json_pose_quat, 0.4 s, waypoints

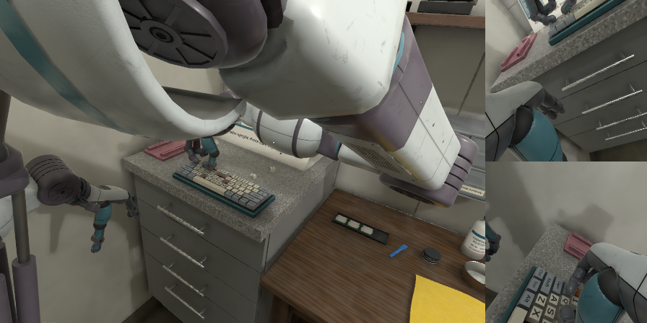R 531 64 901, 0 0 -100, 34 94 0, 8, tips 24 37 133, 27 76 135, 8 54 90. L 292 200 782, 2 2 -100, -100 1 -2, 119, tips 22 14 152, 30 -130 154, 6 -130 154. Base. Camera -162 -305 1332, 84 28 -47, 35 -93 7
{"right": {"position": [0.531, 0.064, 0.901], "rotation": [0.000, -0.175, -0.985, 0.000], "gripper": 0.008, "thumb": [0.024, 0.037, 0.133], "index": [0.027, 0.076, 0.135], "middle": [0.008, 0.054, 0.090]}, "left": {"position": [0.292, 0.200, 0.782], "rotation": [0.013, -0.702, 0.712, 0.001], "gripper": 0.119, "thumb": [0.022, 0.014, 0.152], "index": [0.030, -0.130, 0.154], "middle": [0.006, -0.130, 0.154]}, "base": [0.000, 0.000, 0.000]}

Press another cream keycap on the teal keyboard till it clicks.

{"right": {"position": [0.528, 0.055, 0.906], "rotation": [0.006, -0.175, -0.984, 0.025], "gripper": 0.012, "thumb": [0.025, 0.036, 0.133], "index": [0.026, 0.080, 0.136], "middle": [0.008, 0.054, 0.092]}, "left": {"thumb": [0.021, 0.014, 0.152]}}
